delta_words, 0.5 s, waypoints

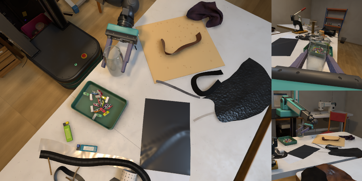R -93 586 306, -26 28 -92, -96 2 28, 73. Camera 679, 0 94 33, 100 0 0

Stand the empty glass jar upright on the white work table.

R down 30 away 3 tipaway 1 close 10
